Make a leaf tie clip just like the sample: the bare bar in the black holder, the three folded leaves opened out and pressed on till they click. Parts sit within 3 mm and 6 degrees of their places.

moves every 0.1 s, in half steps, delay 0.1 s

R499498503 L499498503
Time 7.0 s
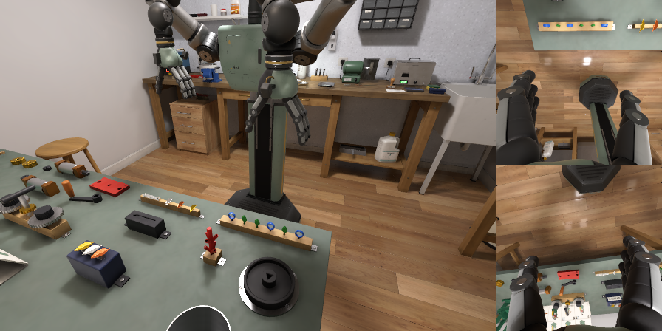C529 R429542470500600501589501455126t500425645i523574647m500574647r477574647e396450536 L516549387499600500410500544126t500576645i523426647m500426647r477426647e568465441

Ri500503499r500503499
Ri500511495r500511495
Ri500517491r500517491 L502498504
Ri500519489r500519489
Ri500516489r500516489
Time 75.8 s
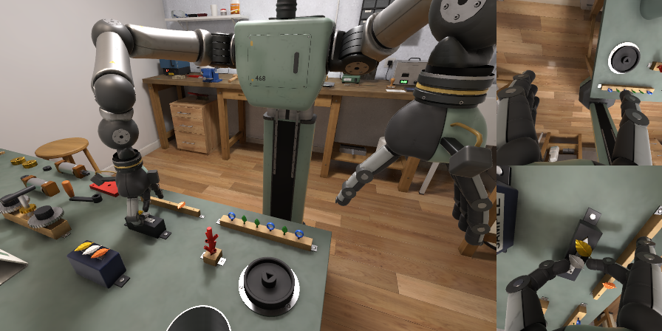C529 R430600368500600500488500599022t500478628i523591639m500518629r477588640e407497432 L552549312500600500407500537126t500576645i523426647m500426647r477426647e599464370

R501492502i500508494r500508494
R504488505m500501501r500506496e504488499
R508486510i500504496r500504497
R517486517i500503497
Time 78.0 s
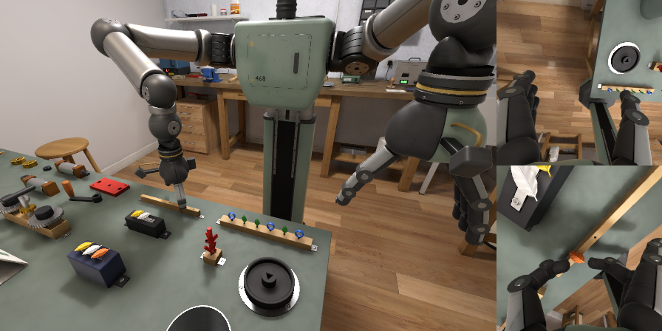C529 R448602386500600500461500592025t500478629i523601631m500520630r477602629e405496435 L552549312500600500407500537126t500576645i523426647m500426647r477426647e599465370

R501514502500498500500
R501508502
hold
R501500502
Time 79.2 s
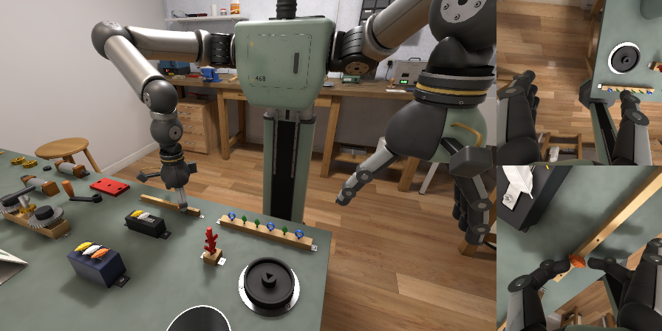C529 R449605385500600500459500591022t500479629i523600631m500519630r477602629e405498434 L552549312500600500407500537126t500576645i523426647m500426647r477426647e599465370

Rt500504500m500495500
Rt500503500
Rt500499499i500502498m500498499
Rt500501498i500499500m500495497r500495504
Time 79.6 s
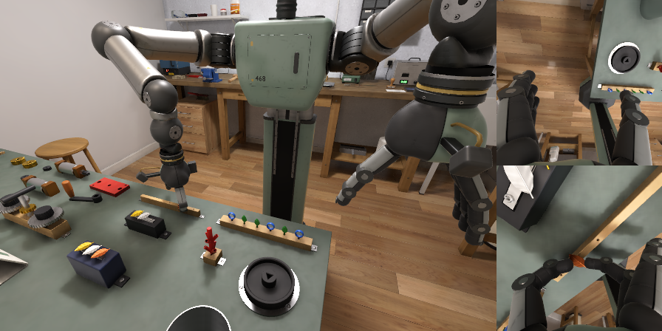C529 R449605385500600500459500591015t500482629i523600632m500515631r477602629e405498434 L552549312500600500407500537126t500576645i523426647m500426647r477426647e599465370

Ri500496503r500494505
Rt500503499i500496504r500494505
Ri500497502m500496499r500494505
Ri500498501r500494505
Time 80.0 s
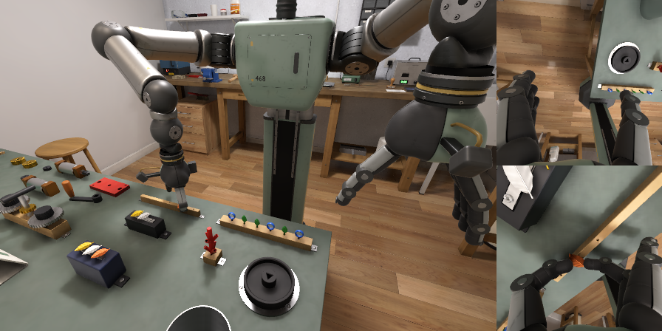C529 R449605385500600500459500591014t500482628i523594637m500513630r477596634e405498434 L552549312500600500407500537126t500576645i523426647m500426647r477426647e599465370

Ri500497502r500493505
Ri500495503r500496503
hold
Ri500496503r500499500
Ri500496502r500501499
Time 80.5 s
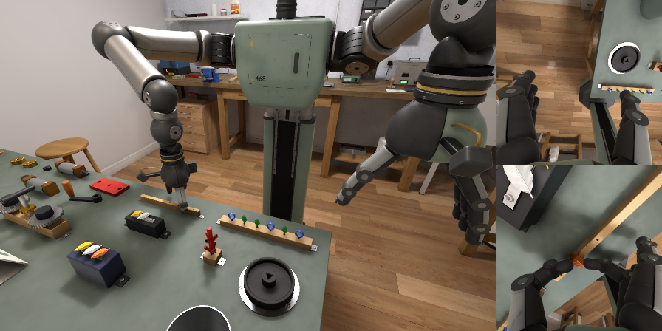C529 R449605385500600500459500591013t500482629i523588640m500514630r477590639e405498434 L552549312499600500407500537126t500576645i523426647m500426647r477426647e599465370

Ri500497501r500500499
Ri500499500r500497502
Ri500498501r500495503
R501498502i500497501r500495503
R501494502
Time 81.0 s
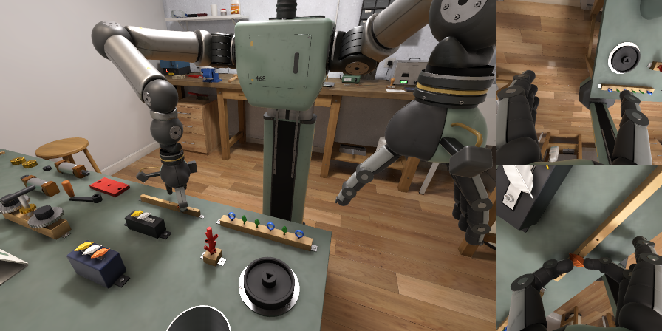C529 R449605385500600500459500591013t500482629i523585642m500514630r477588641e405498434 L552549312500600500407500537126t500576645i523426647m500426647r477426647e599465370

R500488500
R497484499r500498501
R495478493
R490472487
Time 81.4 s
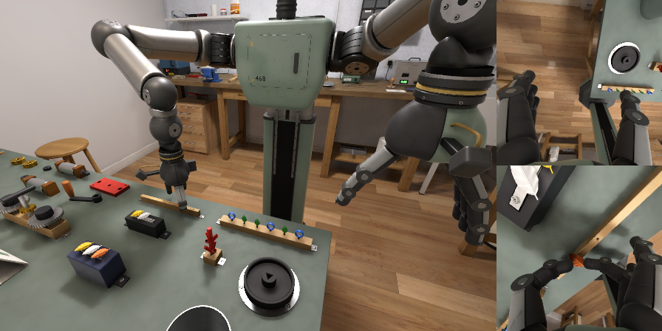C529 R449603385500600500459500591013t500482629i523582643m500513630r477584642e405497434 L552549312500600500407500537126t500576645i523426647m500426647r477426647e599465370

R481470473500506500500e507480495
R470470458500516500500
R465478449500526500500
R465488449500534500500
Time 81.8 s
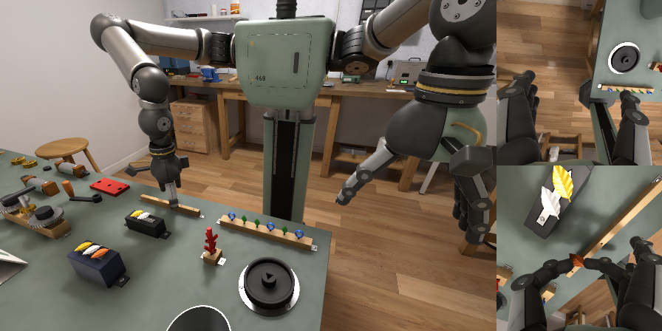C529 R444597379500600500464500593013t500482629i523582643m500513630r477583643e406493434 L552548312500600500407500537126t500576645i523426647m500426647r477426647e599464370

R470496456500534500500
R474498461498530501500
R480498471498522501500
R486500482498516501500
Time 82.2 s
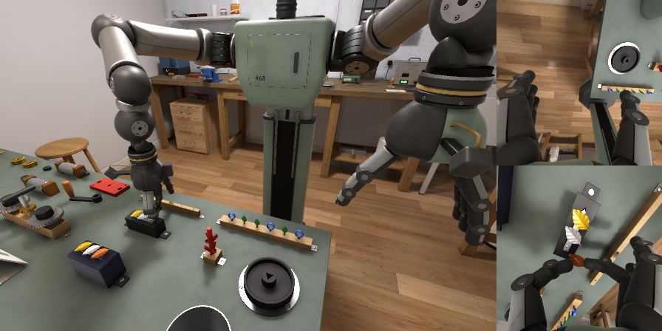C529 R438596369500600500488500599013t500482629i523582643m500513630r477583643e409495430 L552549312500600500407500537126t500576645i523426647m500426647r477426647e599464370

R492502490500510500500
R496504495
R498504501
R499502503
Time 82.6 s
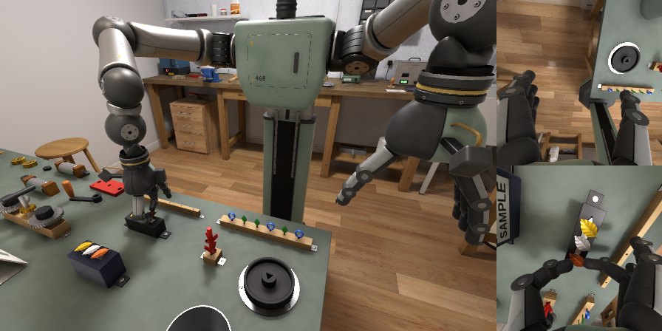C529 R435597365500600500496500600013t500482629i523582643m500513630r477583643e410496429 L552549312500600500407500537126t500576645i523426647m500426647r477426647e599464370

R501502502
R501500502
hold
hold
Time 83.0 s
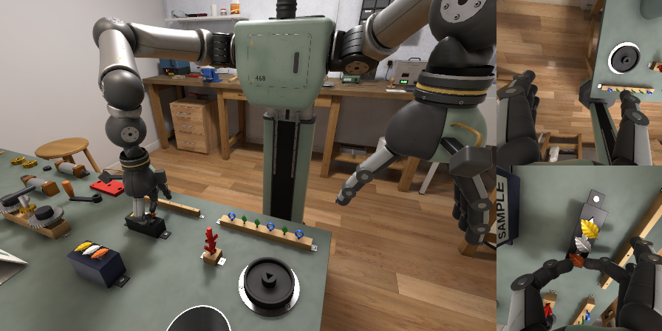C529 R435598365500600500496500600013t500482629i523582643m500513630r477583643e410496429 L552549312500600500407500537126t500576645i523426647m500426647r477426647e599464370

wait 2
R501500504500502500500
R501502504
R501504504
hold
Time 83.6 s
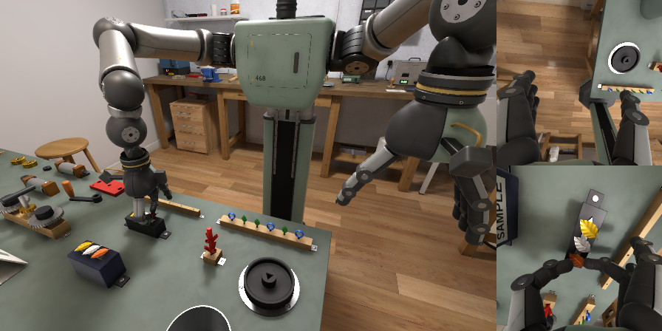C529 R436598365500600500497500600013t500482629i523582643m500513630r477583643e410496429 L552549312500600500407500537126t500576645i523426647m500426647r477426647e599464370

R501502502
R501502502
R499502503
R499502503
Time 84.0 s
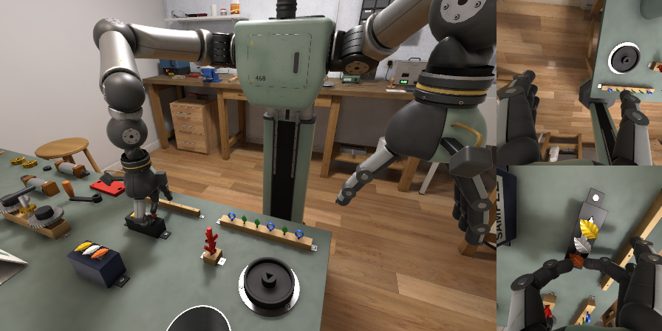C529 R436599365500600500497500600013t500482629i523582643m500513630r477583643e410497428 L552549312500600500407500537126t500576645i523426647m500426647r477426647e599464370

R499504503
R501506502
R501508502
R501510502
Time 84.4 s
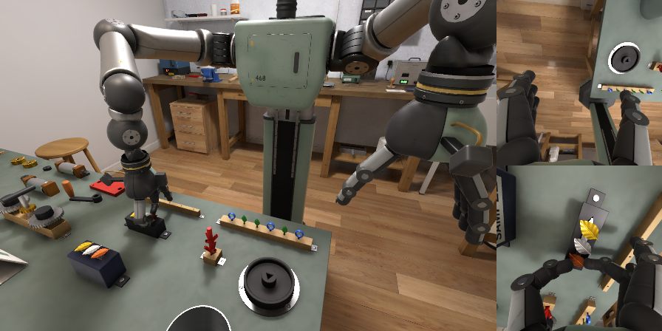C529 R436599365500600500497500600013t500482628i523582643m500514630r477583643e410497428 L552549312499600500407499537126t500576645i523426647m500426647r477426647e599464370

hold
R499510503
hold
hold
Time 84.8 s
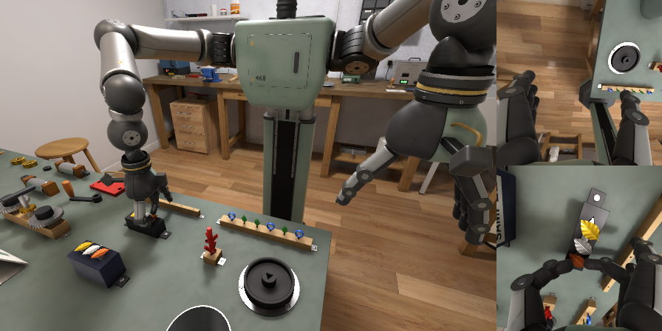C529 R436600365500600500497500600014t500483628i523582643m500514629r477583643e410498428 L552549312499600500407499537126t500576645i523426647m500426647r477426647e599464370

hold
R500502504t500501499m500498500
R500498504t500501500m500499500
Rt500499500m500501500
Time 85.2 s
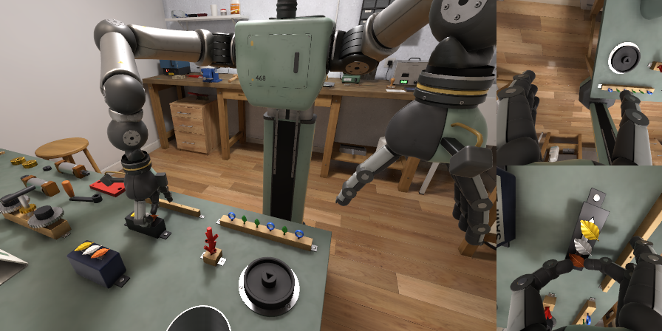C529 R436600365500600500497500600014t500482628i523582643m500514629r477583643e410498428 L552549312499600500407499537126t500576645i523426647m500426647r477426647e599464370

hold
Rt500498500m500502500
R501498502t500498500m500502500
Rt500496500m500504500
Rm500503500
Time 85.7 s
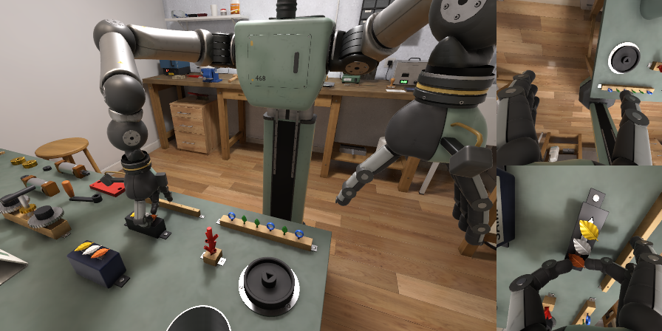C529 R435600365500600500497500600017t500481628i523582643m500515629r477583643e410497428 L552549312500600500407500537126t500576645i523426647m500426647r477426647e599464370

Rt500498500i500501499r500501499
Ri500510495m500502501r500510494
Rt500500501i500515491m500502501r500513491
R499494503r500514490
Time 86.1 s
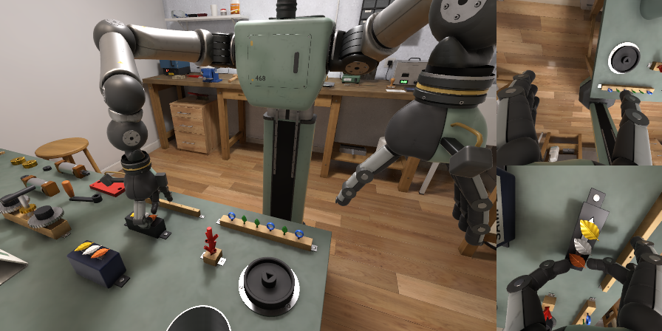C529 R436600365500600500497500600022t500478628i523584641m500518629r477586641e410497428 L552549312500600500407500537126t500576645i523426647m500426647r477426647e599464370

R499490503i500511492r500510492
R501486502i500508494
R501482504r500504497
R501474508
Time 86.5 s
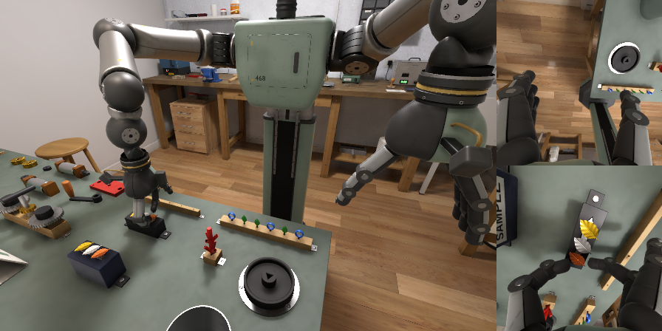C529 R435598365500600500497500600024t500478629i523600631m500520630r477600631e410497429 L552549312500600500407500537126t500576645i523426647m500426647r477426647e599464370

R498466516i500501499r500502499
R493458537
R491450558e471466546
R489446571e471450557
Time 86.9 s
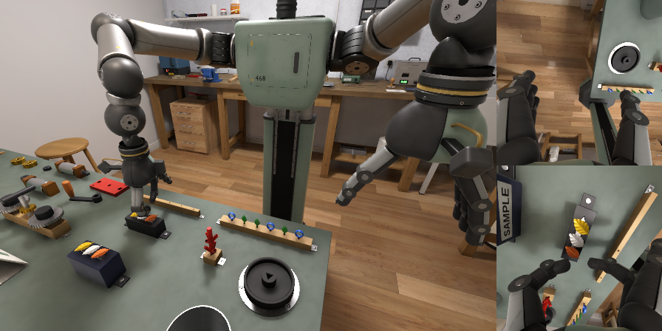C529 R435591369500600500497500600024t500478629i523602629m500520630r477603629e407493433 L552549312499600500407499537126t500576645i523426647m500426647r477426647e599464370

R489446575e472452560
R489456565e476472553
R490466551e480484542
R494478535e490486528
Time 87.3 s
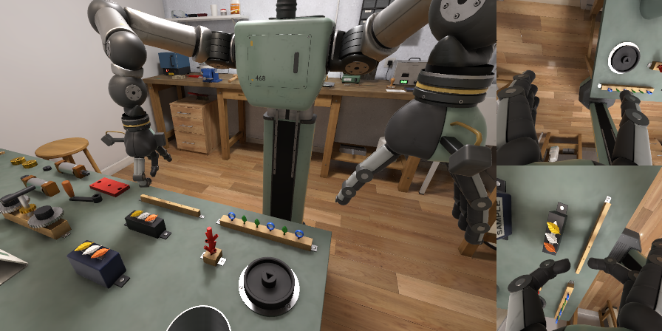C529 R432580384500600500497500600024t500478629i523603629m500520630r477603629e400484446 L552548312499600500407499537126t500576645i523426647m500426647r477426647e599464370

R497486520e498482516
R500492511
R501496504500500500500
hold
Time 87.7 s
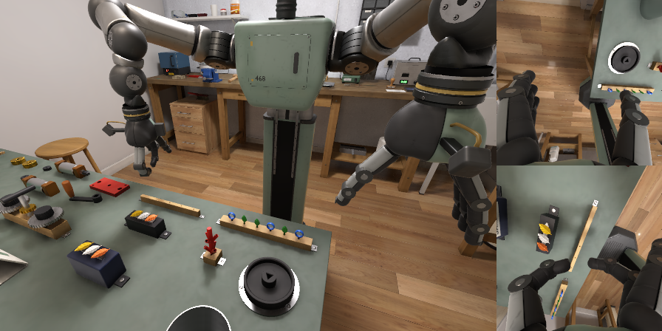C529 R431577389500600500497500600024t500478629i523603629m500520630r477603629e399481451 L552549312500600500407500537126t500576645i523426647m500426647r477426647e599465370

R501498502
hold
hold
hold
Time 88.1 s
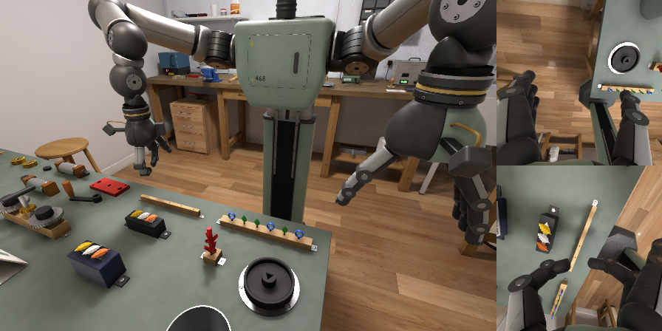C529 R431577389500600500497500600024t500478629i523603629m500520630r477603629e399481451 L552549312500600500407500537126t500576645i523426647m500426647r477426647e599465370

hold
hold
hold
hold
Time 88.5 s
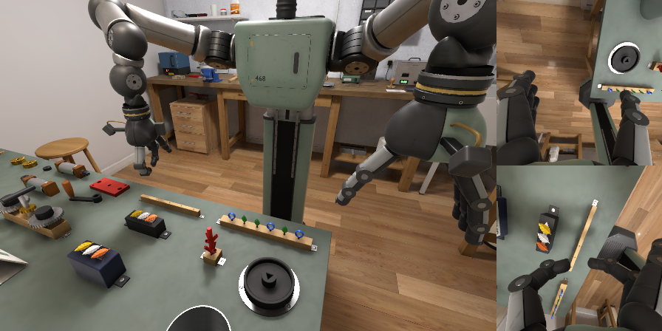C529 R431577389500600500497500600024t500478629i523603629m500520630r477603629e399481451 L552549312500600500407500537126t500576645i523426647m500426647r477426647e599465370

done
